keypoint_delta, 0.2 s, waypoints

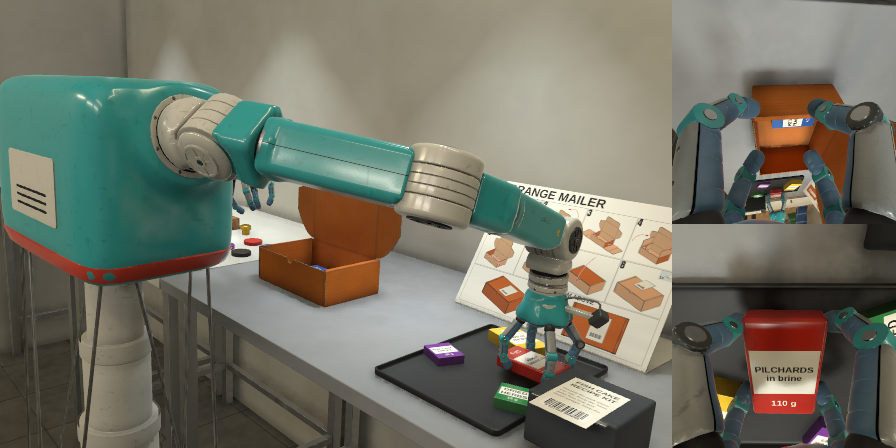R 343 417 901, 0 100 0, -100 0 7, 80, tips 0 -46 123, 48 0 123, 0 47 123, -46 0 123. L -191 283 1471, 33 93 -15, 5 15 99, 56, tips 0 35 123, 35 0 123, 0 -35 123, -35 0 123. Base. Camera 448, 1 21 98, 100 -4 0

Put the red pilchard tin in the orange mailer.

R500472500486499501516499499t500536488i448500477m500449477r550500478 L500500500500501505499499496t500500500i501500500m500500500r500500500 B500500500
